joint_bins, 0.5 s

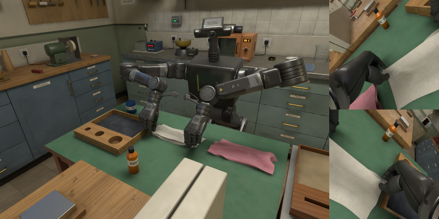R joints 109 41 -94 116 -119 77 -105, 519 -111 23, -1 0 -100, 100 8 -1, 6, tips 15 32 124, 16 61 126, 6 44 74, -10 40 66, -21 39 59. L joints -50 146 60 115 68 -59 83, 523 104 23, -1 0 -100, -99 11 1, 6, tips 15 -32 125, 16 -62 125, 6 -43 74, -10 -40 66, -21 -39 59. Torso joints 172. Base. Camera 1175 433 556, -73 -52 -45, -56 83 -5

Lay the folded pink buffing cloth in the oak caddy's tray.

139 81 138 106 141 148 146 63 128 121 128 128 136 128 128 128 128 128 128 128 128 128 128 149 83 124 136 149 128 81 62 128 135 128 128 121 128 128 128 128 128 128 128 128 128 128 127 128 128 128
